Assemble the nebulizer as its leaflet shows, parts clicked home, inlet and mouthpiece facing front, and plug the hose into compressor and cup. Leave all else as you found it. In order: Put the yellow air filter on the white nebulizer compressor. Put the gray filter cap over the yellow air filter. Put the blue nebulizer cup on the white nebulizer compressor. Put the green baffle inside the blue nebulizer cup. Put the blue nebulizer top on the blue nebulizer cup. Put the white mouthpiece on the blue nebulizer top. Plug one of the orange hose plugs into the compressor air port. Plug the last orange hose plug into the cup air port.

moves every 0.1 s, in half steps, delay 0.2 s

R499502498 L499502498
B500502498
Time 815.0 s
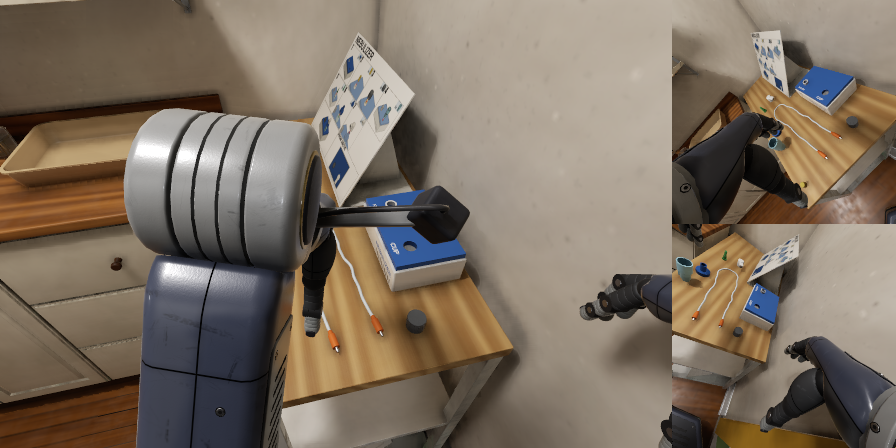C544 R561577284500600500505500600096t515488623i521606624m504606625r487607622l472604602e579591221 L493577311500600500495500400096t515512623i521394624m504394625r487393622l472396602e478588242

B498509493
B497518486
R495500497 B496528480
B495536474
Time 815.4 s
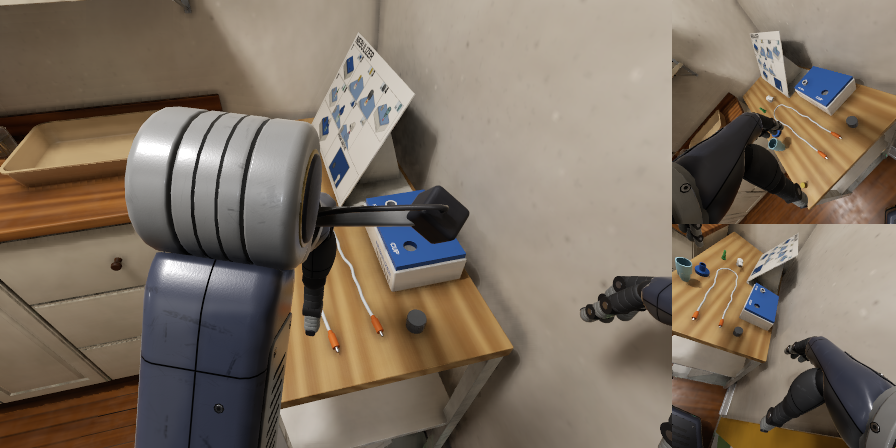C544 R560577283500600500507500600096t515488623i521606624m504606625r487607622l472604602e576591220 L492577312500600500493500400096t515512623i521394624m504394625r487393622l472396602e475588243

B493544468
B493550462
B492555458
B492560454
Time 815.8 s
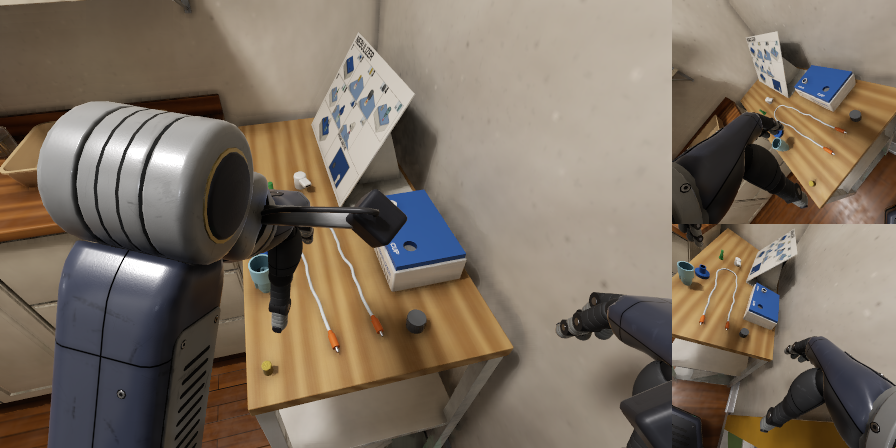C544 R549577278500600500517500599096t515488623i521606624m504606625r487607622l472604602e559591214 L484577313500600500484500401096t515512623i521394624m504394625r487393622l472396602e461588246

B492564452
B492566450
L498502501 B491567450
B491567450
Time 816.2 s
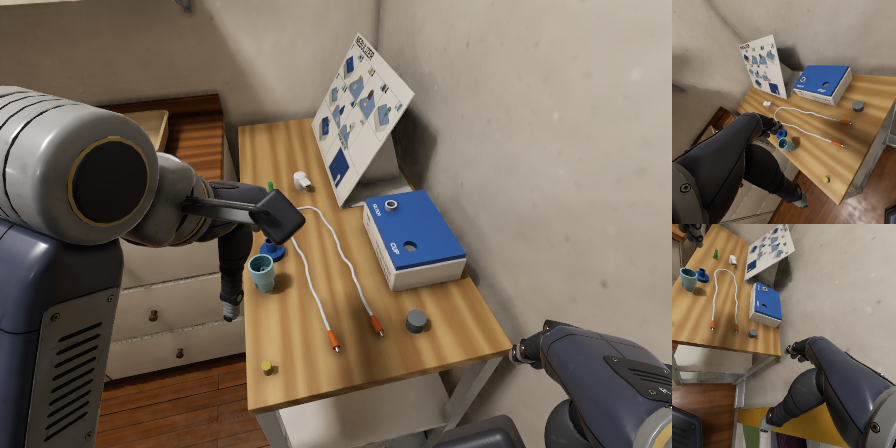C544 R532577273500600500531500595096t515488623i521606624m504606625r487607622l472604602e533591207 L472577316500600500469500405096t515512623i521394624m504394625r487393622l472396602e440588254

B492566451
B492562453
B492558456
B493553460
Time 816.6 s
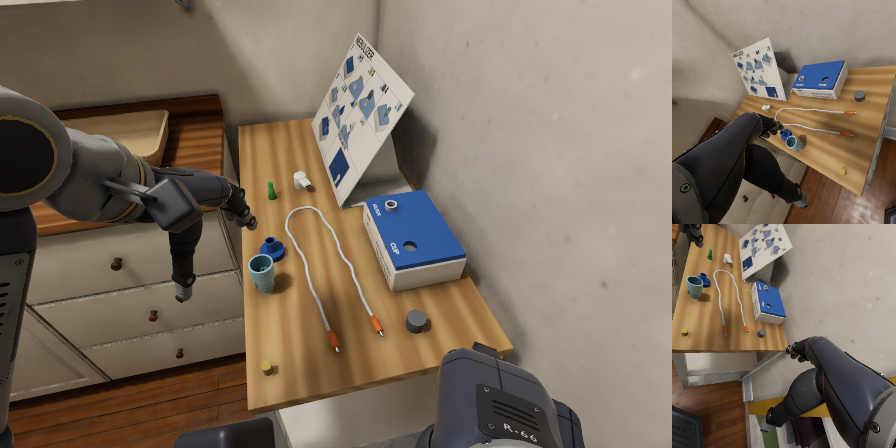C544 R513577270500600500544500590096t515488623i521606624m504606625r487607622l472604602e505591205 L461577322500600500456500410096t515512623i521394624m504394625r487393622l472396602e420588264

B493547465
B494539470
B495531476
B497523483
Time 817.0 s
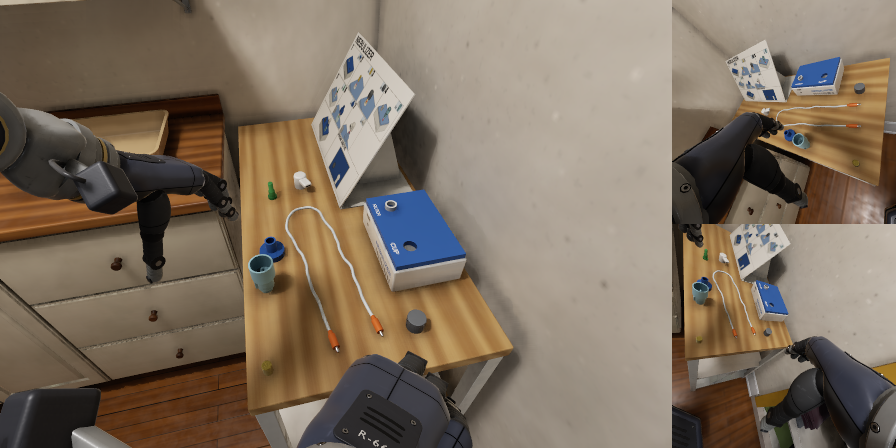C544 R500577270500600500554500584096t515488623i521606624m504606625r487607622l472604602e484591206 L454577327500600500446500416096t515512623i521394624m504394625r487393622l472396602e407588274

B498514490
B499506495
B501506495
B503513488
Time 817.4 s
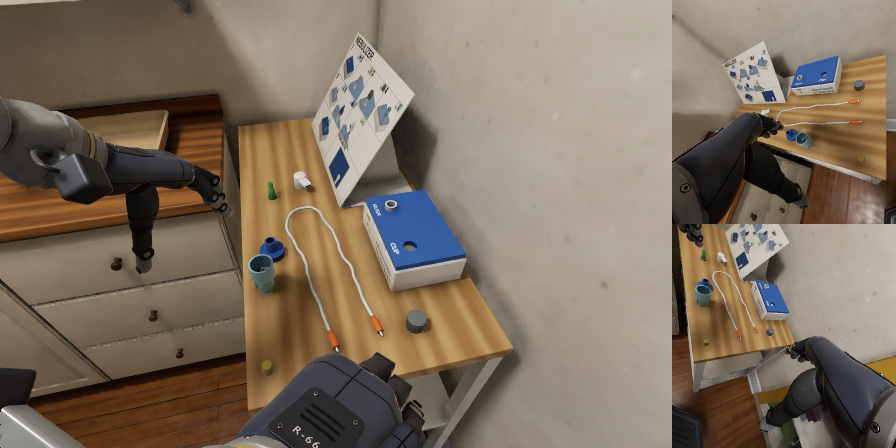C544 R495577270500600500557500582096t515488623i521606624m504606625r487607622l472604602e478591207 L451577329500600500443500418096t515512623i521394624m504394625r487393622l472396602e403588278

B506523480
B509532472
B511541465
B513548458
